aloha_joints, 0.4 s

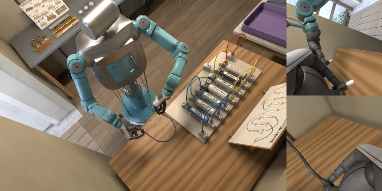R joints 23 20 -19 108 27 -63 90, 555 -122 164, 31 82 -47, 79 -50 -35, 3, tips 16 34 124, 16 58 126, 7 45 63. L joints 55 31 -52 97 76 -60 -58, 518 47 178, 42 -17 -89, 14 98 -12, 2, tips 16 -35 124, 16 -61 125, 7 -44 63. Torso joints 360. Base. Camera 896 -84 1147, -49 9 -87, 50 84 -20
[0.968, 0.534, -0.904, 1.694, 1.324, -1.041, -1.010, 0.02, 0.016, -0.035, 0.124, 0.016, -0.061, 0.125, 0.007, -0.044, 0.063, 0.398, 0.354, -0.323, 1.893, 0.478, -1.101, 1.563, 0.03, 0.016, 0.034, 0.124, 0.016, 0.058, 0.126, 0.007, 0.045, 0.063, 0.360, 0.000, 0.000, 0.000]

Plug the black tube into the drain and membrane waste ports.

[1.165, 0.517, -0.868, 1.709, 1.552, -1.294, -1.159, 0.00, 0.017, -0.052, 0.118, 0.018, -0.046, 0.120, 0.007, -0.045, 0.063, 0.398, 0.142, -0.523, 1.656, -0.166, -0.975, 1.961, 0.00, 0.018, 0.051, 0.118, 0.019, 0.041, 0.120, 0.007, 0.045, 0.063, 0.360, 0.000, 0.000, 0.000]
